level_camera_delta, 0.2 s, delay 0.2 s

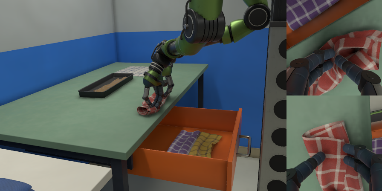R 69 373 1307, -8 100 5, 86 10 -50, 30, tips 0 -24 146, 12 23 147, -12 23 146. L 23 379 1141, -4 100 5, -83 0 -55, 0, tips 0 9 147, 12 -7 148, -12 -9 147. Base. Camera 1204, -1 28 96, 100 5 0

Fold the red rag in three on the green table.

R501502501500500499501t500500500i500501500m500500500 L500500500t500477487i500517492m500518492 B500500500
